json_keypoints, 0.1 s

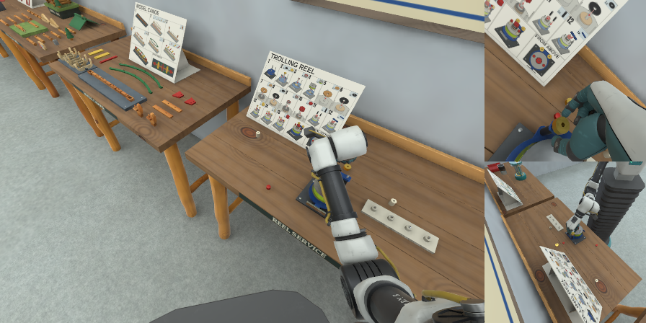R 500 -399 966, -1 0 -100, 73 -68 0, 18, tips 14 23 124, 15 70 125, 7 43 74, -10 40 66, -21 39 60. Base. Camera 68 -18 1554, 64 -11 -76, -18 -98 0
{"arm": {"points": [500.7, -398.5, 1085.7, 485.7, -385.6, 965.8, 513.8, -411.7, 965.6], "thumb": [14.4, 23.2, 124.3], "index": [15.3, 70.1, 125.5], "middle": [6.5, 43.1, 73.6], "ring": [-9.7, 40.5, 65.7], "little": [-21.4, 38.8, 59.6]}, "base": [0.0, 0.0, 0.000]}

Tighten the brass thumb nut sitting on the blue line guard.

{"arm": {"points": [499.3, -398.9, 1085.9, 483.2, -388.7, 965.9, 515.6, -409.5, 965.9], "thumb": [14.5, 23.3, 124.3], "index": [15.2, 70.6, 125.3], "middle": [6.5, 43.2, 73.8], "ring": [-9.7, 40.1, 66.1], "little": [-21.2, 38.8, 59.6]}, "base": [0.2, -0.1, 0.000]}
